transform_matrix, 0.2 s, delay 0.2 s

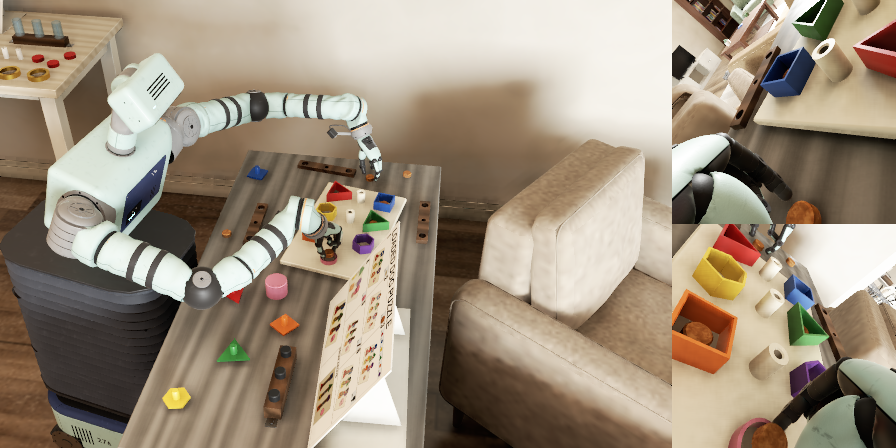R 590 113 43, 0 1 -100, 51 86 1, 11, tips 13 23 104, 13 55 105, 5 38 53. L 581 508 18, 0 0 -100, -88 48 0, 22, tips 13 -15 104, 13 -63 105, 6 -37 62. Base. Camera 1057 -1238 1260, -25 74 -62, 95 32 1
right matrix: -0.859 0.511 0.001 0.590 0.511 0.859 0.008 0.113 0.003 0.007 -1.000 0.043; gripper: 0.011; thumb: 0.013 0.023 0.104; index: 0.013 0.055 0.105; middle: 0.005 0.038 0.053
left matrix: -0.476 -0.879 0.001 0.581 -0.879 0.476 0.001 0.508 -0.001 0.000 -1.000 0.018; gripper: 0.022; thumb: 0.013 -0.015 0.104; index: 0.013 -0.063 0.105; middle: 0.006 -0.037 0.062
base: 0.000 0.000 0.000

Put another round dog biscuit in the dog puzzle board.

right matrix: -0.859 0.512 0.001 0.590 0.512 0.859 0.008 0.113 0.003 0.008 -1.000 0.041; gripper: 0.000; thumb: 0.014 0.034 0.101; index: 0.014 0.045 0.102
left matrix: -0.476 -0.879 0.001 0.581 -0.879 0.476 0.001 0.507 -0.002 0.000 -1.000 0.013; gripper: 0.020; thumb: 0.013 -0.017 0.104; index: 0.013 -0.062 0.105; middle: 0.005 -0.037 0.062
